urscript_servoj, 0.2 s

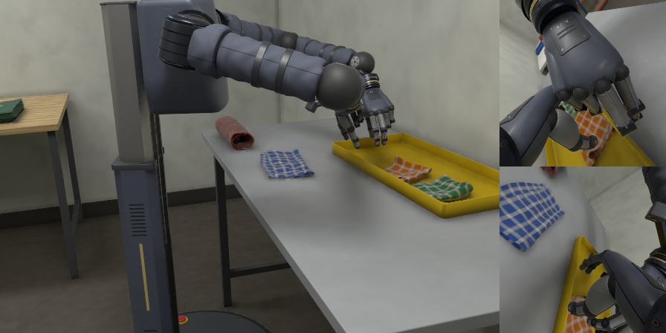R joints 74 20 -95 100 65 -38 -17, 475 103 117, 33 10 -94, -12 99 7, 65, tips 15 7 124, 23 87 126, 6 87 125, -10 40 66, -22 39 59. L joints 71 44 -84 95 94 -48 -45, 543 109 120, 17 0 -99, -9 100 -1, 66, tips 15 -7 124, 24 -87 126, 6 -87 125, -10 -40 66, -21 -39 59. Torso joints 731. Base. Camera 236 -1345 530, -4 95 -32, 100 3 -4
servoj([1.2999, 0.3523, -1.6629, 1.7516, 1.1331, -0.6655, -0.2924]) # right
rq_move(83) # right
set_thumb([0.015, 0.007, 0.124]) # right
set_index([0.023, 0.087, 0.126]) # right
set_middle([0.006, 0.087, 0.125]) # right
set_ring([-0.010, 0.040, 0.066]) # right
set_little([-0.022, 0.039, 0.059]) # right
servoj([1.2415, 0.7721, -1.4725, 1.6625, 1.6361, -0.8442, -0.7769]) # left
rq_move(81) # left
set_thumb([0.015, -0.007, 0.124]) # left
set_index([0.024, -0.087, 0.126]) # left
set_middle([0.006, -0.087, 0.125]) # left
set_ring([-0.010, -0.040, 0.066]) # left
set_little([-0.021, -0.039, 0.059]) # left
set_torso([0.731])
set_base([0.000, 0.000, 0.0000])

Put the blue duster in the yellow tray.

servoj([1.2155, 0.2988, -1.6185, 1.9187, 0.8125, -0.8637, 0.1116]) # right
set_thumb([0.015, 0.006, 0.124]) # right
set_index([0.023, 0.087, 0.125]) # right
set_little([-0.021, 0.039, 0.058]) # right
servoj([1.2116, 0.8805, -1.4623, 1.8222, 1.6905, -0.8908, -0.8450]) # left
set_thumb([0.015, -0.006, 0.124]) # left
set_base([0.000, 0.000, -0.0001])
